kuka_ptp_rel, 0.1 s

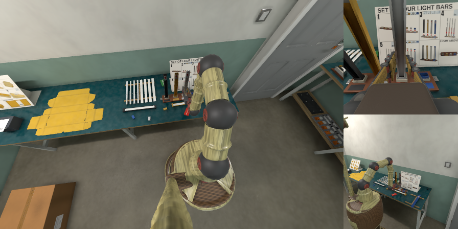R joints 7 44 33 109 -8 -80 -1, 680 -48 868, 96 1 -26, 1 -100 0, 29. Torso joints 256. Base. Head -9 64. Camera 34 182 1726, 43 -7 -90, -15 -99 0

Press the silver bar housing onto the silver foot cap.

PTP_REL {A1 -0.02, A2 0.03, A3 -0.14, A4 -0.10, A5 0.01, A6 0.54, A7 -0.10}
GRIP(19.4)
